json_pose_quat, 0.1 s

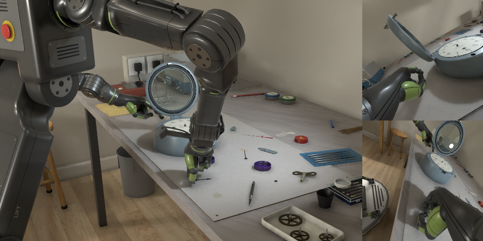R 231 -318 -1, -7 8 -99, 77 64 0, 5, tips 17 32 107, 18 62 108, 6 44 74, -10 40 66, -22 39 59. L 449 42 26, 15 -34 -93, -83 47 -31, 0, tips 33 -78 94, 29 -110 122, 5 -40 64, -10 -38 59, -22 -37 54. Base. Camera -638 -989 554, 74 59 -33, 61 -79 -4
{"right": {"position": [0.231, -0.318, -0.001], "rotation": [0.048, -0.423, -0.904, -0.020], "gripper": 0.005, "thumb": [0.017, 0.032, 0.107], "index": [0.018, 0.062, 0.108], "middle": [0.006, 0.044, 0.074], "ring": [-0.010, 0.040, 0.066], "little": [-0.022, 0.039, 0.059]}, "left": {"position": [0.449, 0.042, 0.026], "rotation": [0.017, 0.478, -0.858, 0.188], "gripper": 0.000, "thumb": [0.033, -0.078, 0.094], "index": [0.029, -0.110, 0.122], "middle": [0.005, -0.040, 0.064], "ring": [-0.010, -0.038, 0.059], "little": [-0.022, -0.037, 0.054]}, "base": [0.000, 0.000, 0.000]}

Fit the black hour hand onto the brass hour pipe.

{"right": {"thumb": [0.017, 0.033, 0.106], "index": [0.017, 0.062, 0.108], "middle": [0.006, 0.043, 0.074], "little": [-0.021, 0.039, 0.059]}, "left": {"position": [0.448, 0.042, 0.026], "middle": [0.005, -0.039, 0.065], "little": [-0.022, -0.037, 0.055]}}
